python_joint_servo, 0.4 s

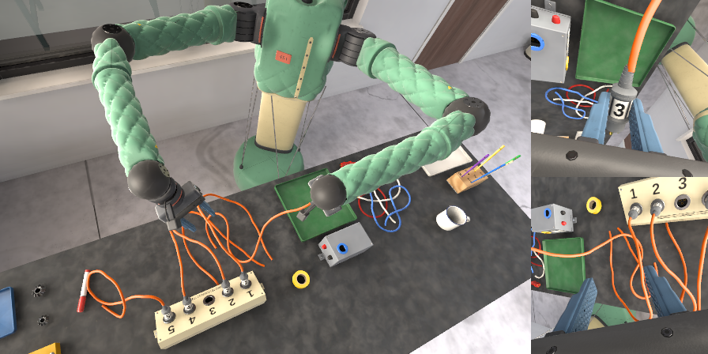R joints 107 37 -102 76 -52 74 -8, 936 -159 1212, -1 50 -87, 68 -63 -37, 56. L joints 110 35 -107 91 120 -106 3, 765 178 1169, -42 14 -90, -73 -64 24, 24. Torso joints 705. Camera 1223 -14 1986, -51 0 -86, -18 98 11
right.servo_j([1.867, 0.648, -1.779, 1.327, -0.911, 1.290, -0.147])
right.gripper.move(0.056)
left.servo_j([1.916, 0.614, -1.862, 1.596, 2.103, -1.850, 0.054])
left.gripper.move(0.024)
torso.move(0.705)

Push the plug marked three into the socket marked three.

right.servo_j([1.765, 0.789, -1.597, 1.408, -0.703, 1.184, -0.318])
left.servo_j([2.105, 0.543, -1.923, 1.625, 2.114, -2.005, -0.072])
left.gripper.move(0.000)
